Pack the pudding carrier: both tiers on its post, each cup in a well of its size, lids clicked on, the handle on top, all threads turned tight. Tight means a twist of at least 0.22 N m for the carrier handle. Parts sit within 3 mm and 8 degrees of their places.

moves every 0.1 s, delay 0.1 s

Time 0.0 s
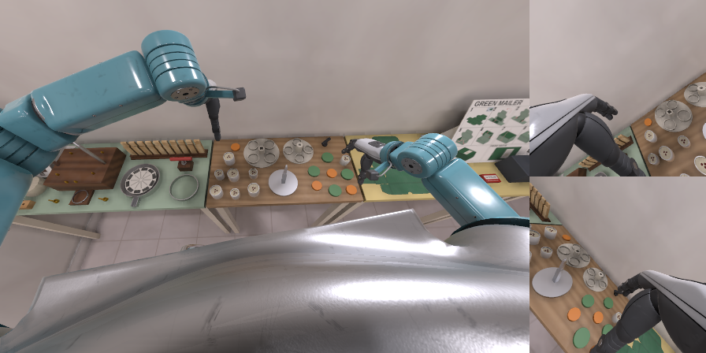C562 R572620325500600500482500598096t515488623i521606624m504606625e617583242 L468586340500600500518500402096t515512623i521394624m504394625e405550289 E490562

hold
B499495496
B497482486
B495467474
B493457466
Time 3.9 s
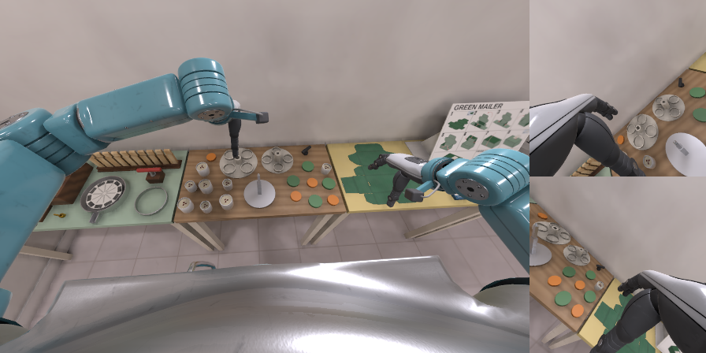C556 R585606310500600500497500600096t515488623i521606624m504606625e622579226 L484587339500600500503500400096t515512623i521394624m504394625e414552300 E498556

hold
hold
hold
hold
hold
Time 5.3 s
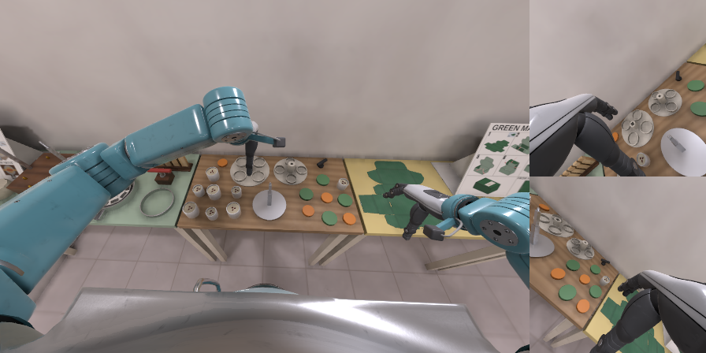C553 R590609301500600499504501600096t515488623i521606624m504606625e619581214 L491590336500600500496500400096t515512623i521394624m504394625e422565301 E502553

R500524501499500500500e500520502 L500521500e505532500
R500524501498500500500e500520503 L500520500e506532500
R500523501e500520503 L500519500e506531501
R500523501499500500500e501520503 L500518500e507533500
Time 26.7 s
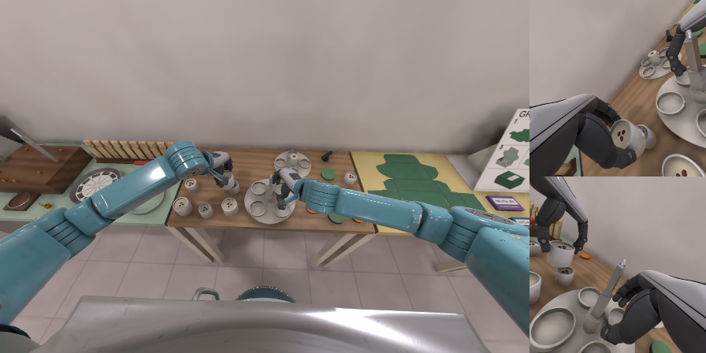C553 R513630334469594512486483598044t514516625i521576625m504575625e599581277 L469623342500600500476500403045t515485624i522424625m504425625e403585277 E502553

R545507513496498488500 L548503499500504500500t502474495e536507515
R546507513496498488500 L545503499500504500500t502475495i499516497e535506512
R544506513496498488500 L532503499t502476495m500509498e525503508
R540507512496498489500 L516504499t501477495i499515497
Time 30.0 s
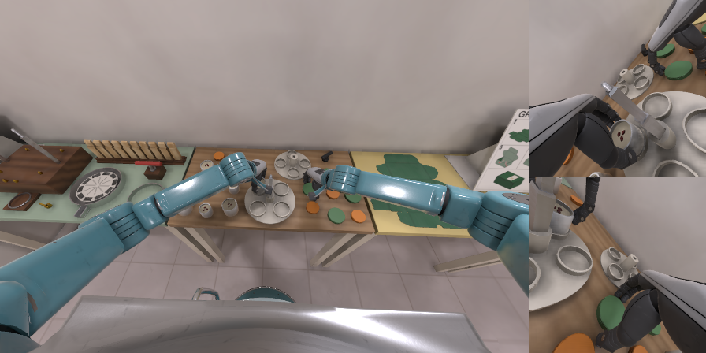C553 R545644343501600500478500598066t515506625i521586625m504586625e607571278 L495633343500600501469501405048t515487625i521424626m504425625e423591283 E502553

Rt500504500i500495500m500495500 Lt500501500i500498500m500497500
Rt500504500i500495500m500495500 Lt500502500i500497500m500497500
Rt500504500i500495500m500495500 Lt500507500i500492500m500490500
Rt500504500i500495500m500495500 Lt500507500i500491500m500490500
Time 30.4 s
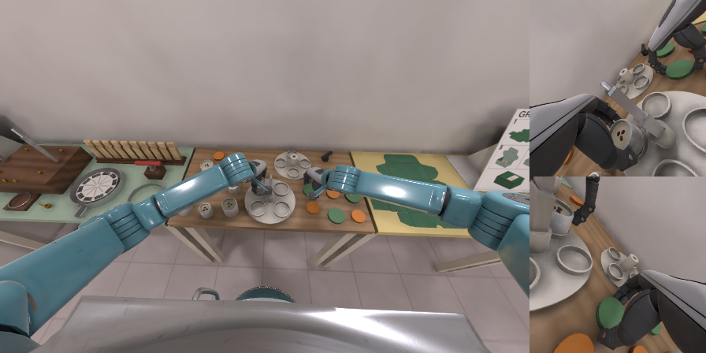C553 R545644343501600500478500598056t515510625i521581625m504581625e607571278 L495633343500600501469501405053t515489625i521421626m504422626e423591283 E502553

Rt500499500i499500500m500499500 Lt500505500
Rt501516498i499491498m500496499
Rt502533494i499480496m500491498 Lm501499500
Rt504545487i499472493m500486496
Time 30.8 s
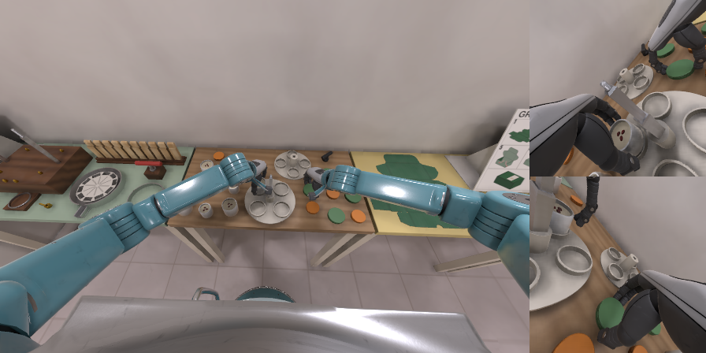C553 R545644343501600500478500598053t515511624i521578625m504579625e607571278 L495633343500600501469501405067t515495625i521413626m503413625e423591283 E502553

R499495500 L500495500t500499500
R499487500500501500500t504544486i499470492m501483496 L500486500500501501500
R493479504500504500500i500469492 L492482504500504500500
R483475509500508500500 L478485511500509500500
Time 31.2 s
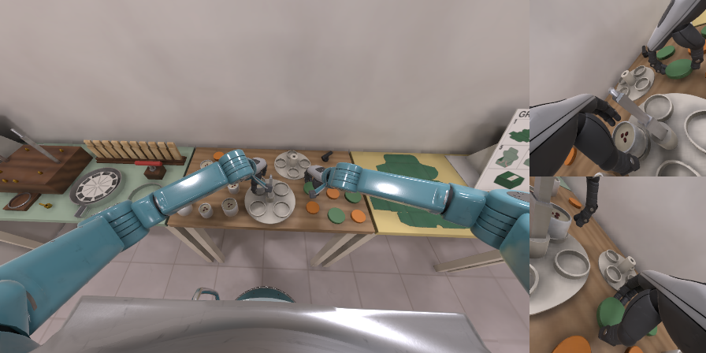C553 R545640343501600500479500598050t515513624i520578625m503579625e607570279 L495629343500600501467501405067t515494625i521413626m504413625e423590284 E502553

R470476515500510500500t503544486 L463492517500513500500
R461483519500511500500e463501526 L453497521500515500500
R456488521500511500500e454502528 L449500523499516500500
R455489522500512500500e449502525 L449500524499516500500
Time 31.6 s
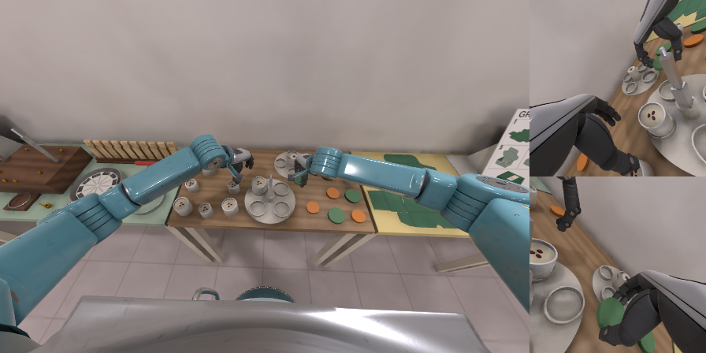C553 R532631350500600500494500600050t514513624i523577625m504579625e598569286 L479627350499600501450500414067t515494625i521413626m504413625e411584284 E502553

R454489519500512500500e447501520 L449500524500516500500
R453489513501511499500e446499516 L448499523500516500500
R454490501501511499500e450499511 L449500522500516500500
R457490487501512500500 L452500522500515499500
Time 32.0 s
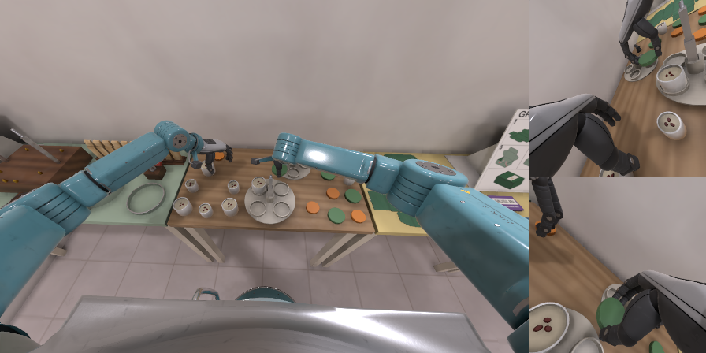C553 R512627357501600500511500599050t514513624i523577625m504579625e575570295 L456627360499600500431500428067t515494625i521413626m504413625e400575284 E502553

R465492477501511500500t506545485m500482495 L463501517500512499500
R475494473500509500500 L480503509500508500500
R483497475500507500500 L491505504500505501500
R489500481500505500500 L495504503500503501500
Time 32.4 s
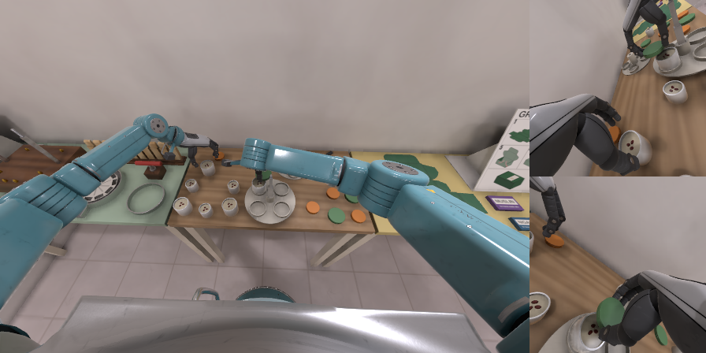C553 R498624347500600500526500596050t515513625i523577625m504578625e561571296 L443627366501600500421501439067t515494625i521413626m504413625e400572286 E502553

R493503488500503500500 L496503502
R496503493500502500500 L498502501500501500500
R498503496499502500500
R499502498
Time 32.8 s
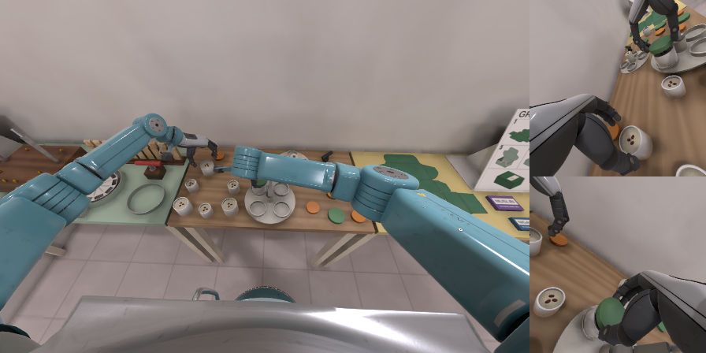C553 R495624342500600500531500595050t515513625i523577625m504578625e557573295 L442629367500600500419500441067t515494625i521413626m504413625e401572287 E502553

R499501499
hold
hold
hold
R500504501500500499500 L500506500
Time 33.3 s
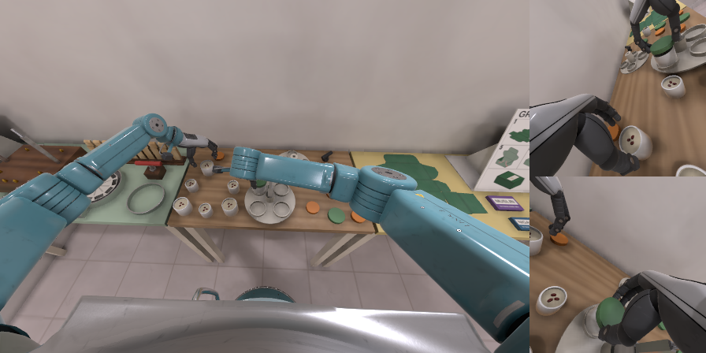C553 R495625342500600500532500595050t515513625i523577625m504578625e557573295 L442629367500600500419500441067t515494625i521413626m504413625e401572287 E502553

R500507502500500498500 L500513500
R499507502 L500517500
R500506501 L499516500
R500506500 L500513500
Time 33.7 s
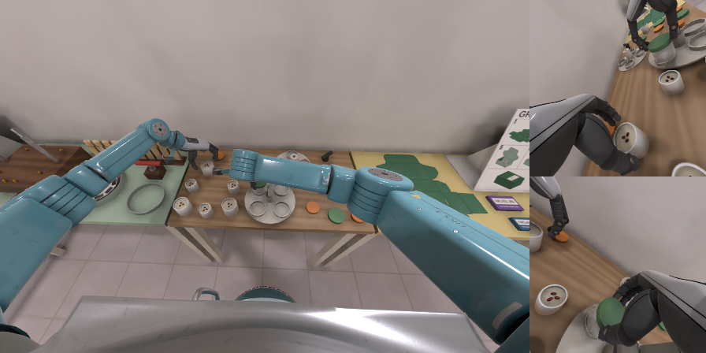C553 R495627342502600499532500595050t515513625i523577625m504578625e555574294 L442634367500600500419500441067t515494625i521413626m504413625e403573287 E502553

R501505500 L500508500
R500504500 L500504500
R500504500
Re500498501
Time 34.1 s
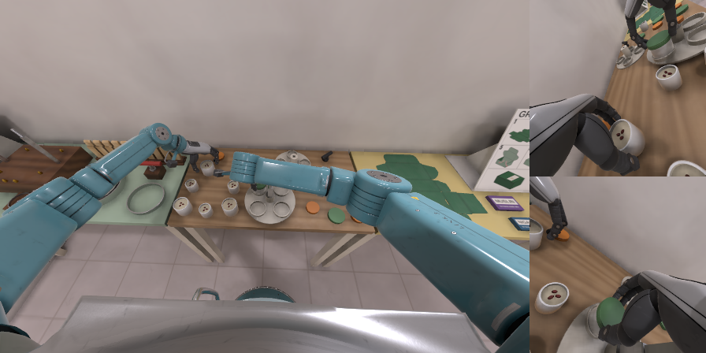C553 R495629343502600500532500595050t515513624i523577625m504578625e555575294 L442637367500600500419500441067t515494625i521413626m504413625e404575287 E502553

hold
R500502500500500500500
hold
Rt503534492i498477495m501487497
R500501500t501512499i499492499m500495499
Rt500499500i500501500m500501500
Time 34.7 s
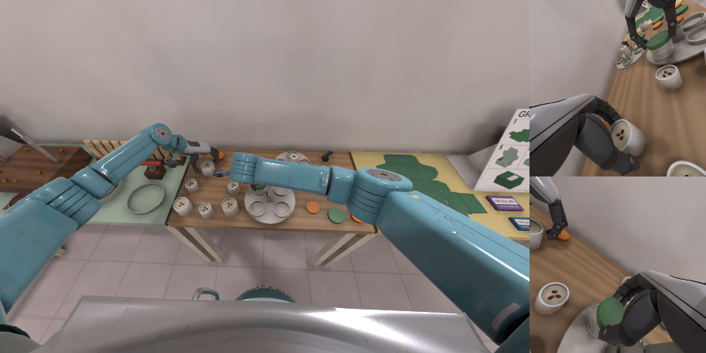C553 R495629343502600500532499595050t515513624i522578625m504578625e555574294 L442637367500600500419500441067t515494625i521413626m504413625e404575288 E502553

R500500500t500499500
R500499500t500499500i501502500m500502500
R500495500t500499500i500502500m500502500
R500491500500499501500t500495499i500505500m500506500
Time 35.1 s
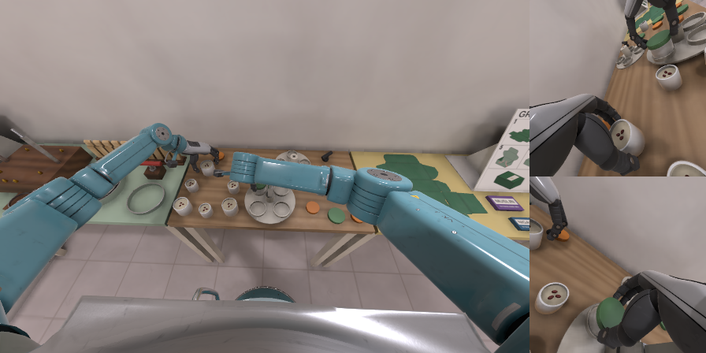C553 R495629343502600500532500595055t515510625i522580625m504580625e555574294 L442637367500600500419500441067t515494625i521413626m504413625e404575287 E502553

R500491499t500494499i499508500m500508500
R500494499501499501500t500497500i499506500m500506500
R500498500501500501500i499502500m500501500
Rt500502501
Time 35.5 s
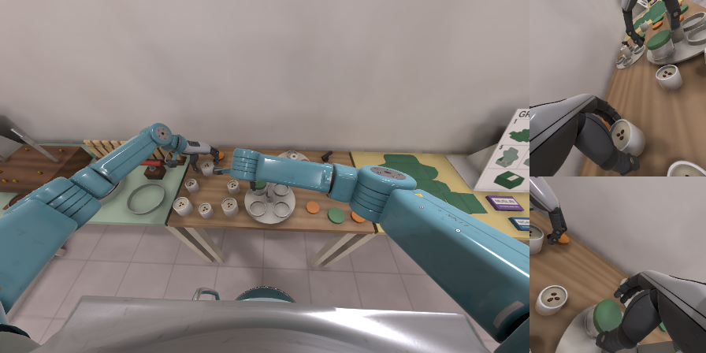C553 R495626342501600501530499595068t515505624i522587626m504588625e557573295 L442637367500600500419500441067t515494625i521413626m504413625e404575287 E502553

Rt500502500
hold
Rt500502500i500498500m501497500 Lt500498500i500502500m500503500
Rt500507500i500492500m501492500 Lt500492500i500508500m500508500
Rt500512500i500489500m500488500 Lt500489500i500512500m500512500
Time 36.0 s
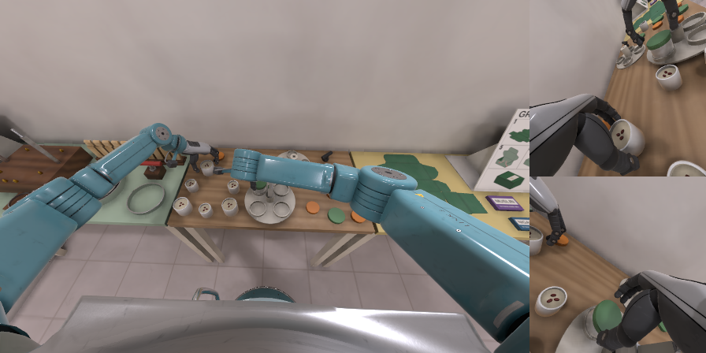C553 R495626342500600501531499595063t515508624i521586626m504585625e557573295 L442637367500600500419500441065t515493625i521413626m504414626e404575287 E502553

Rt500512500i500489500m500488500 Lt500489500i500511500m500511500
Rt500510500i500495500m500495500 Lt500497500i500505500m500505500
Rt500503500i500494500m500496500 Lt500494499i500504499m500502499
Rt500502500i500496500 Lt502477495i499515497m500507497
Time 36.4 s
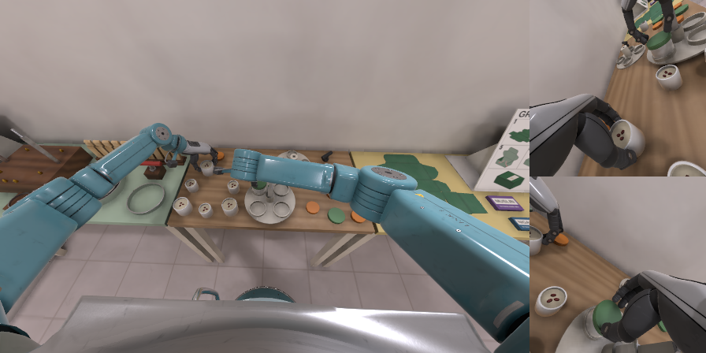C553 R495626342500600501531499595038t515520624i521574626m504573625e557573295 L442637367500600500419500441049t515487625i521422626m504423626e404575287 E502553

Rt500502499 Lt503461489i499524494m500512496
Rt501512498i500492498m500495499 L500500500t504458486i499527492m500514496
Rt500502500i500498500m500499500 Li499529492m500516496
Rt500499501i500501500 Lt503462488i499527493m500515496
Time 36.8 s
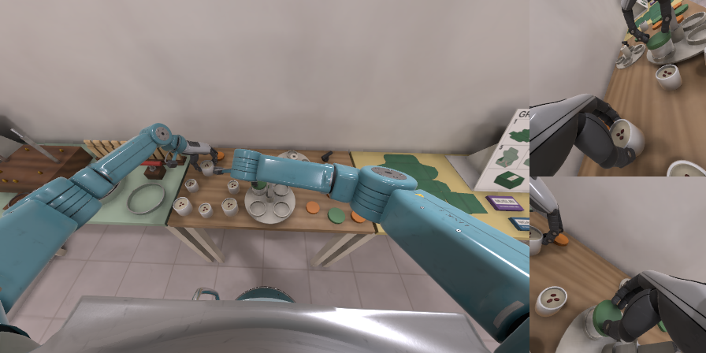C553 R495626342500600501531499595027t516527623i521567625m504569625e557573295 L442637367500600500419500441045t515483624i521423625m504424625e404575287 E502553

R500502499499499500500i500504501 Lt503467491i499524495m501513497
R500505499m500501500 Lt502472493i499520495m501511497
R500508499499499500500t500499500 Lt501478496i499516497m501509498
R500510498 Lt500486498i499511498m500506499
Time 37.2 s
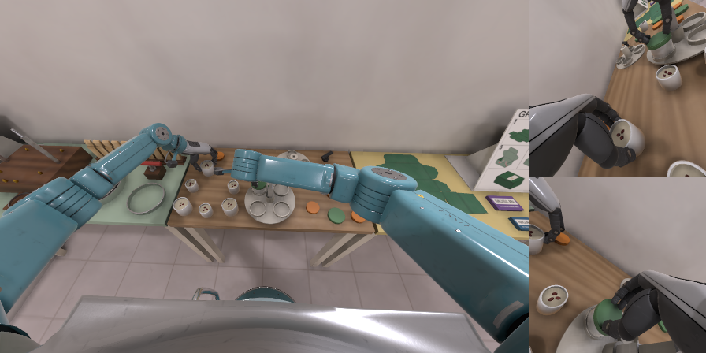C553 R495627342500600500530500596032t515524624i521570625m504570625e557574295 L442637367500600500419500441045t515484624i521424625m504424625e404575288 E502553

R500512498t500499500i500501500 Lt500491499i500507499m500504499
R501514497i500501500
R501514497 Lt501487498i500509499
R501514498t500498500 Lt501479497i499513498m501507499
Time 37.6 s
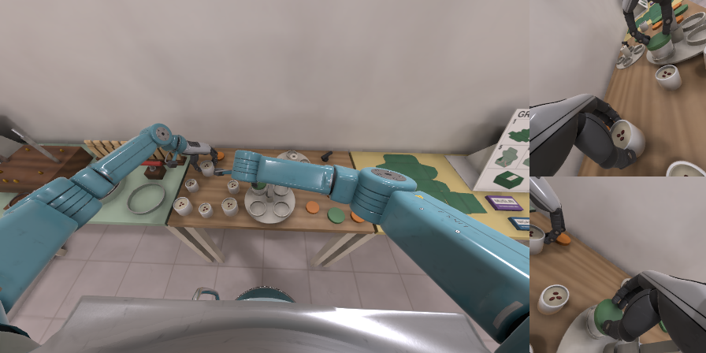C553 R495627343500600501529499596032t515524624i521571625m504571625e557574295 L442637367500600500419500441047t515486625i521424625m504425625e404575288 E502553

Lt502471494i499518497m501509498
Lt502470493i499519496m501510498
Rt501498501m500501501 Lt502471493i499518496
Rt501504500i500498500m500499500 Lt502474494i499517496m500509497
Rt501508499i500495499m500498500 Lt502476495
Rt501511498i500493498m500497499 L499501503t501477496i499515497m500508498
Lt501478496i500514497m501507498
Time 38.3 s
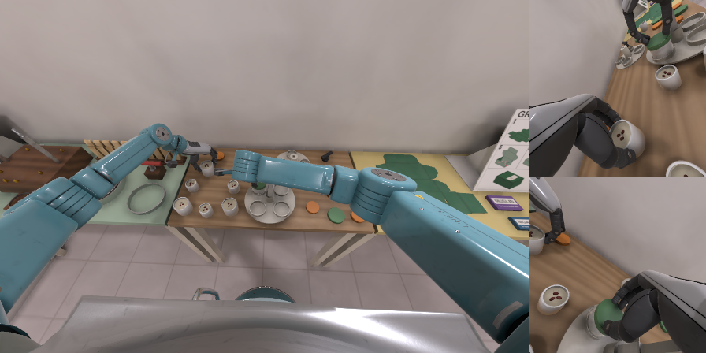C553 R495627343500600501529500596031t515524624i521570625m504570625e557574295 L442637367500600500419500441045t515485624i521424625m504425625e404575288 E502553

Rt502509499i500495500 Lt501479496i500513497
Rt502506500i500499501 Lt501480497m501506499
Rt502504500i500501501m500499501
R503509501t502501500i500504501m500502501 L501495501500501500500t501478496
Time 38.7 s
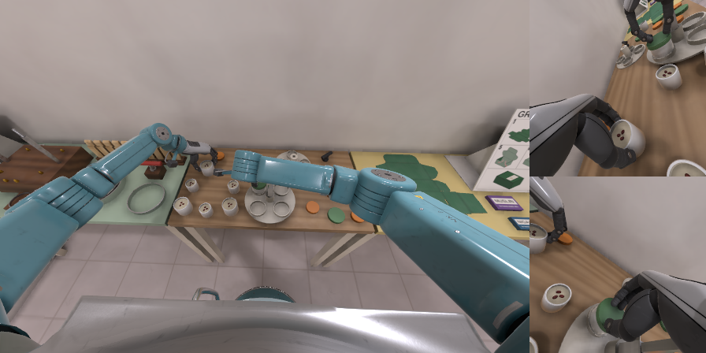C553 R494627342499600500529501596024t514527623i521564624m504568624e557574295 L441637368500600500419500441046t515485624i522424625m504425625e405575288 E502553

R503501502t501491502i500513502m500510502 L501486501500502500500t501477495i499514497m500507498
R503492502t501480502i500523502m500519502 L505479494500505500500
R503483501501499500500t500476501i500525501m500520501e505491505 L514474482500510500500
R508479491501498500500i500516499m500514499e515491505 L523477470500513500500t502476495i499515497m500508498
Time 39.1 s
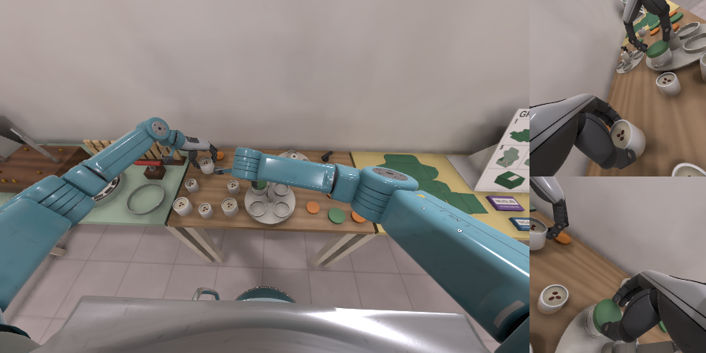C553 R495625342500600499529501596050t515515625i521580626m504581626e557574294 L443631365500600501416500446046t514485624i522424625m504425625e402573287 E502553

R519482478500497500500i500507499 L528485463499514500500t502475495
R531491470500496500500m500502500 L532491460499515500500
R540501468499495500500 L533493458499515500500t502476495e491500492
R546506471499495500500 L533493458499515500500e494499495
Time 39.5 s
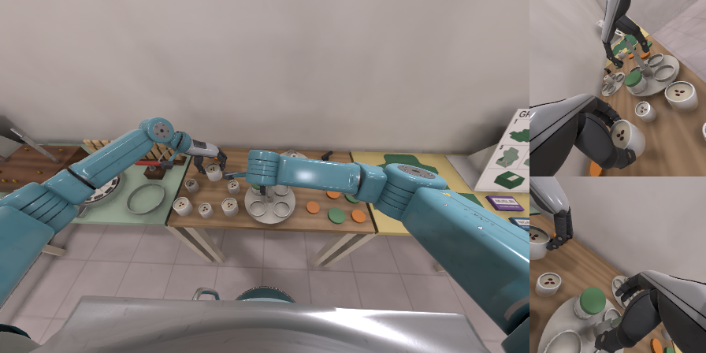C553 R507619331500600500523500597073t515503624i521591625m504591625e574573294 L457624347499600501406499467045t515485624i521424625m504425625e396573282 E502553

R549508476499496499500 L533492459499515499500
R552509482500496499500e554496479 L536492461499515499500
R553509486499495500500e555491476 L538492463499515500500
R554508488499495500500e554488471 L541492468500515500500
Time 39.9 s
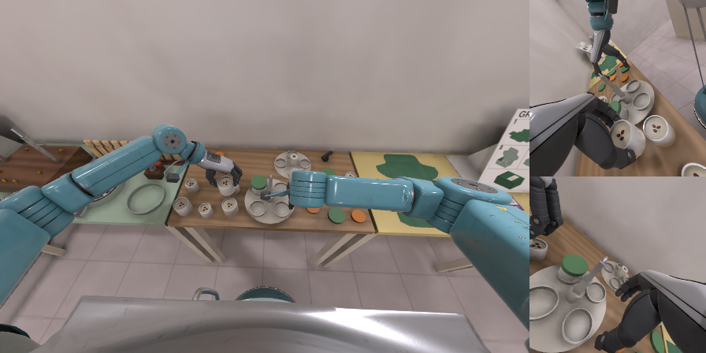C553 R526622323500600500517500599073t515502624i521591625m504591626e591573288 L470621332500600500401500486045t515485624i521424625m504425625e395573281 E502553

R554508489499495500500e551486467 L545493475500514500500
R554508490500495500500e548483463 L545499482499514499500
R554509490500496500500e544481460 L539511489499514499500
R549514491500496500500e535483461 L527517494500511500500
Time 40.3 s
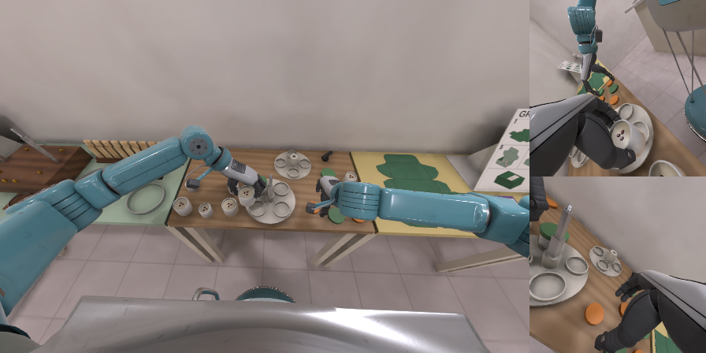C553 R549625319500600500510500600073t515502624i521591625m504591626e614567274 L489620322500600500400500507045t515485624i521424625m504425625e404576287 E502553

R540523493500496500500e524489467 L513515497500506500500
R527525495500496500500 L503511499500503500500
R513520497 L500508500500502500500
R504513499 L500505500
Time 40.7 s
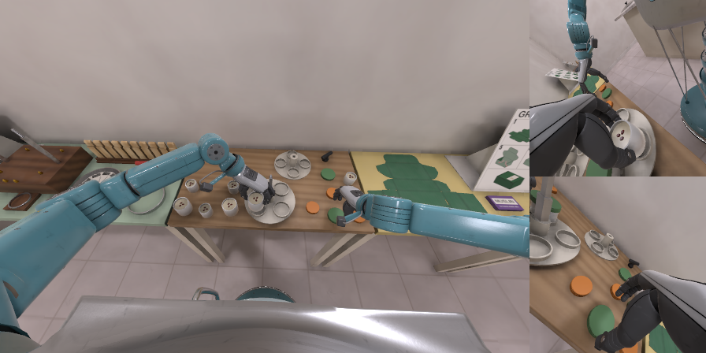C553 R564635316500600500504500600073t515502624i521591625m504591626e625562259 L494626321500600500401500517045t515485624i521424625m504425625e412579289 E502553

R501508500500500500500 L500503501
R500505500
R500503500
R500502500500499500500
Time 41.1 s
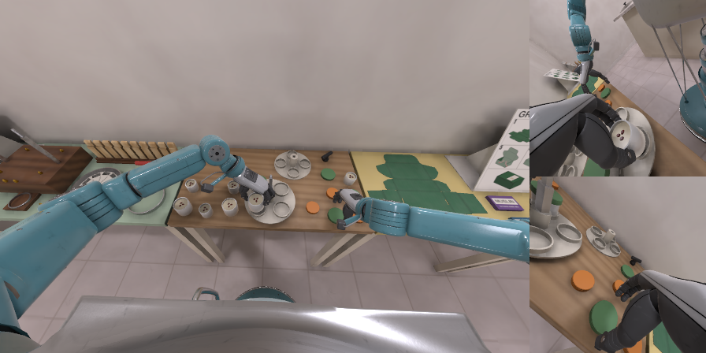C553 R564637316500600500504500600073t515502624i521591625m504591626e625563259 L494627322500600500401500517045t515485624i521424625m504425625e412579289 E502553

hold
hold
L500500500500501500500
hold
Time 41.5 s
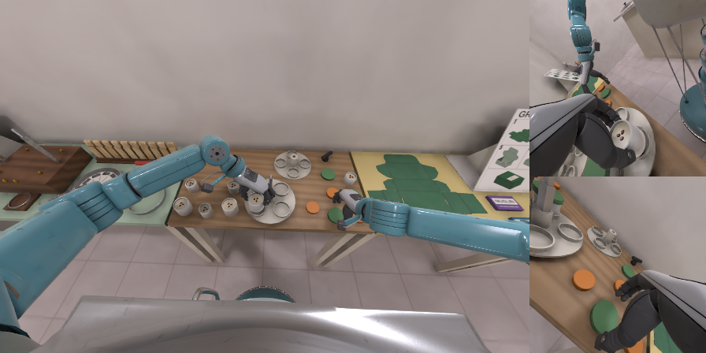C553 R564638316500600500503500600073t515502624i521591625m504591626e625563259 L494627322500600500401500517045t515485624i521424625m504425625e412579289 E502553

hold
R499504501500501500500 L502503498501500499500
R499508501 L503506497
R499511501 L502507498
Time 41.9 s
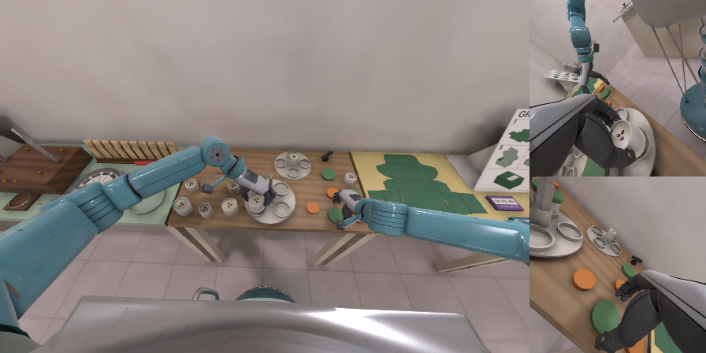C553 R564639316500600500504500600073t515502624i521591625m504591626e625564259 L495628321501600501402500518045t515485624i521424625m504425625e412580289 E502553

R500512500 L501506500
R500510499 L500507500
R500506500 L500508500
L500507500
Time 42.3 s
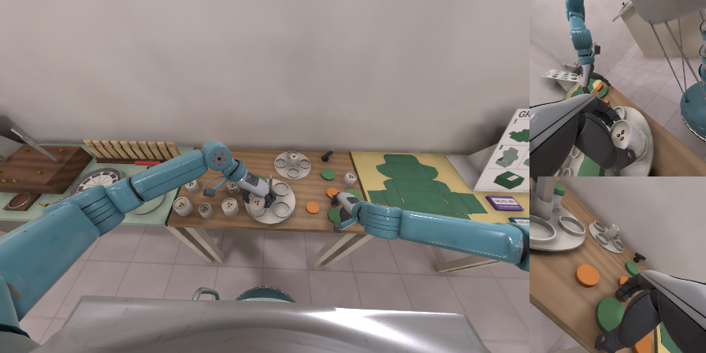C553 R564643316500600500504500600073t515502624i521591625m504591626e623566259 L495631321501600501402500518045t515485624i521424625m504425625e413581288 E502553

R500501500 L500504500
L500502500
hold
Lt503477496m501508498
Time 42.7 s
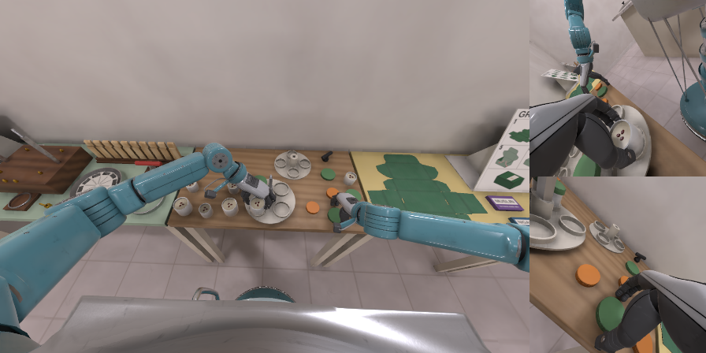C553 R564644316500600500504500600073t515502624i521591625m504591626e623567260 L495633321501600501402500518045t515485624i521424625m504425625e413582287 E502553

hold
Rt500503500i500496500m500497500 Lt502482497i499511498m501506498
Rt500505500i500494500m500495500 Lt500494500i500504500m500502500
Ri500494500 Lt499500500i500499500m499499500
Rt500505500i500494500m500495500 Lt499501500i500499500m499499500
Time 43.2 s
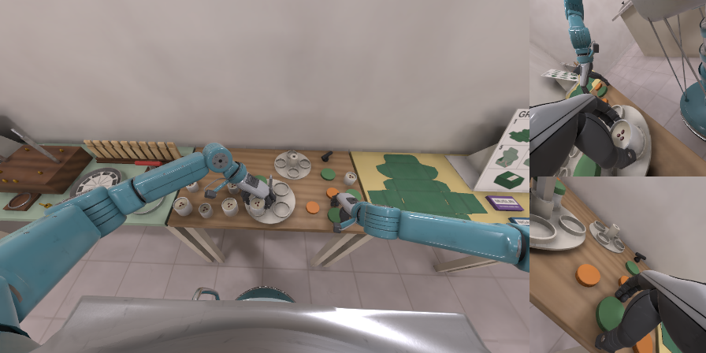C553 R564644316500600500504500600066t515506624i521586625m504587626e623567259 L495633321501600501402500518047t515486624i521423625m504424626e413582287 E502553

Rt500504500i500494500m500495500 Lt500501500i500498500m500498500
Rt500504500i500495500m500495500 Lt500502500i500498500m500497500
Rt500504500i500495500m500495500 Lt500505500i500494500m500493500
Rt500499500i501500500m500495500 Lt500509500i500491500m500490500
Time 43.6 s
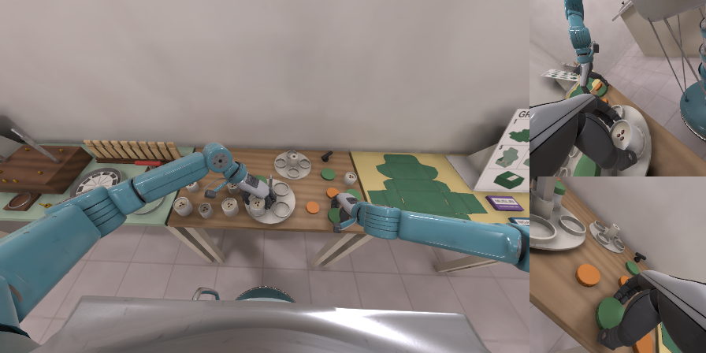C553 R564644316500600500504500600057t515509624i521581625m504582626e623567259 L495633321501600501402500518051t515488625i521421625m504422626e413582287 E502553

Rt500499500m500495500 Lt500506500
Ri500501500m500494500
Rt501510500i499494500m500498499
Rt502528496i499483498m500494498
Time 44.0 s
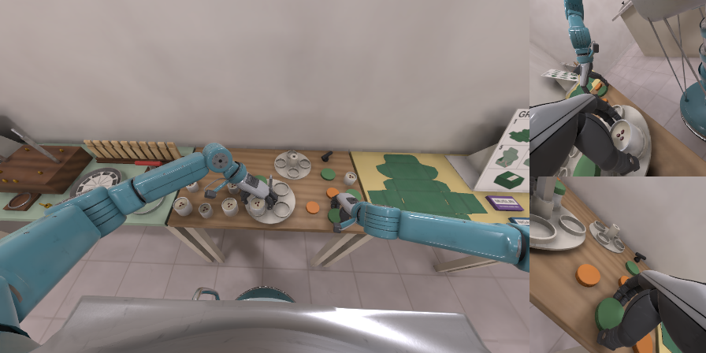C553 R564644316500600500504500600056t515508624i521580625m504577626e623567259 L495633321501600501402500518067t515495625i522413625m504413626e413582287 E502553

Rt503543489i499474494m500488496 Lt500499500
Rt503544487i499472493m501485496
R500499500t504545486i499469491m501482495 L500499500
R499491500500499500500 L500491500
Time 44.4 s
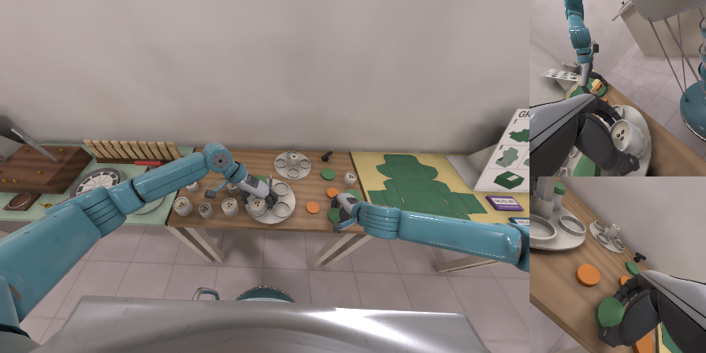C553 R564644316500600500504500600050t515513624i521579625m504578625e623567259 L495633321501600501402500518067t515494625i522413625m504413626e413582287 E502553

R496481499500497500500 L498482500
R484475495500494500500 L489475500
R470475491500491499500e495497513 L478474500500501500500
R457481488500489499500e488504520 L463485501500502500500
